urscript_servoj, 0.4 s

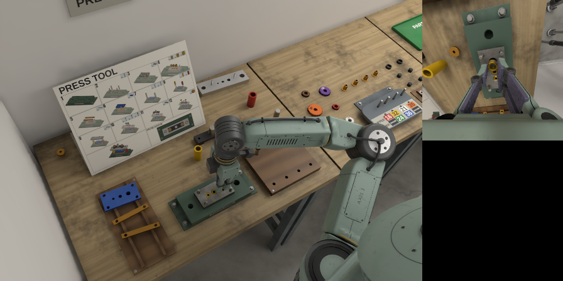R joints 70 111 -74 122 116 -92 -16, 603 -25 940, 0 -1 -100, -95 33 0, 19. Torso joints 602. Base. Camera 250 397 1931, 40 -41 -82, -65 -76 6
servoj([1.2206, 1.9334, -1.2872, 2.1255, 2.0206, -1.6111, -0.2735])
rq_move(215)
set_torso([0.602])
set_base([0.000, 0.000, 0.0000])

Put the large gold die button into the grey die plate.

servoj([1.2197, 1.9219, -1.2992, 2.1365, 2.0066, -1.5995, -0.2680])
rq_move(255)
